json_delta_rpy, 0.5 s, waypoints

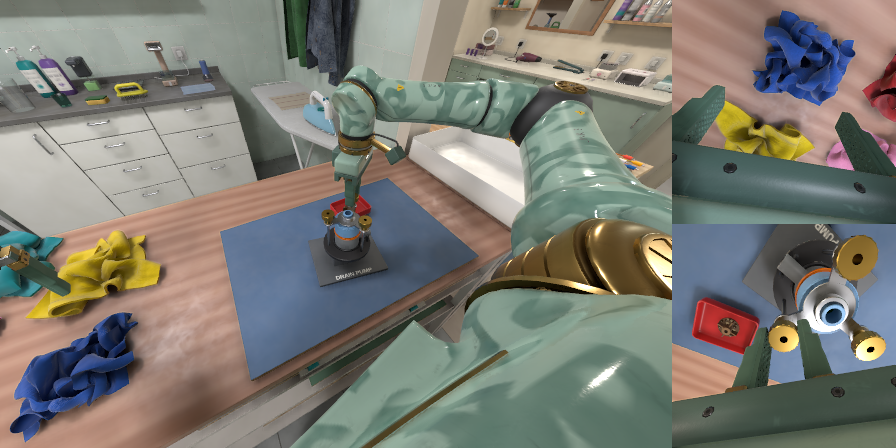R 426 -344 181, 0 0 -100, -47 88 0, 27. L 525 222 206, 0 0 -100, 0 100 0, 110. Base. Head -40 46. Camera 133 -51 514, 54 -44 -72, -64 -77 0

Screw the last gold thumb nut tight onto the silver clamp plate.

{"right": {"position": {"x": -0.2, "y": -0.4, "z": 1.0}, "rotation": {"roll": -0.3, "pitch": 0.4, "yaw": 23.1}, "grip": 0.38}, "left": {"position": {"x": -0.1, "y": -0.3, "z": 0.1}}}
